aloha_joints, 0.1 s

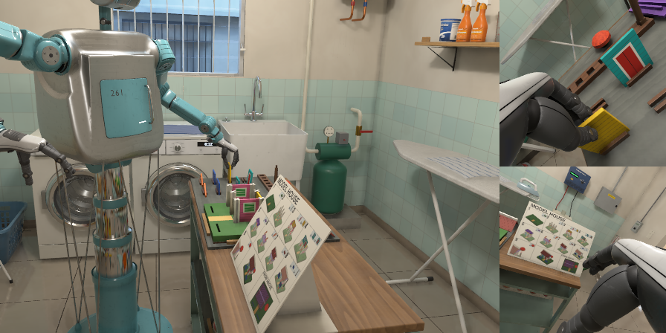R joints 3 112 -51 108 -148 -33 -118, 337 -431 1130, 16 36 -92, 88 38 30, 96, tips 15 -12 123, 21 106 124, 4 106 125. L joints -56 31 33 95 29 -25 35, 103 607 889, 0 0 -100, -69 -72 0, 1, tips 15 -38 125, 24 -54 126, 7 -55 125. Torso joints 495. Base. Camera 1279 -980 1450, -53 80 -27, 83 56 4
[-0.978, 0.533, 0.580, 1.662, 0.514, -0.438, 0.613, 0.02, 0.015, -0.038, 0.125, 0.024, -0.054, 0.126, 0.007, -0.055, 0.125, 0.045, 1.957, -0.889, 1.883, -2.577, -0.573, -2.053, 1.00, 0.015, -0.012, 0.123, 0.021, 0.106, 0.124, 0.004, 0.106, 0.125, 0.495, 0.000, 0.000, 0.000]

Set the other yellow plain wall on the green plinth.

[-1.030, 0.528, 0.634, 1.755, 0.528, -0.496, 0.625, 0.00, 0.016, -0.050, 0.121, 0.022, -0.047, 0.124, 0.006, -0.051, 0.123, 0.044, 1.955, -0.889, 1.882, -2.578, -0.573, -2.053, 1.00, 0.015, -0.012, 0.123, 0.021, 0.106, 0.124, 0.004, 0.106, 0.125, 0.496, 0.000, 0.000, 0.000]
